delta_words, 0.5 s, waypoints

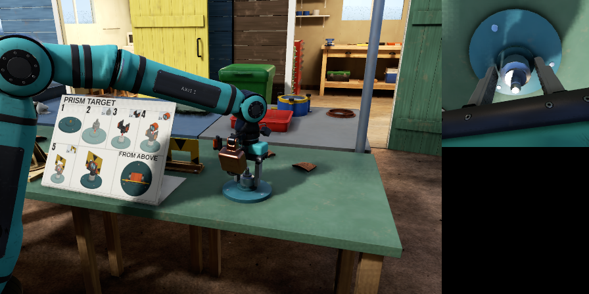R 73 443 948, 0 100 0, 85 0 -53, 58. Base. Camera 484, 0 34 94, 100 1 0

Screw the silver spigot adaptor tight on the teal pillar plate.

R left 1 up 1 away 1 ccw 30 B500500500
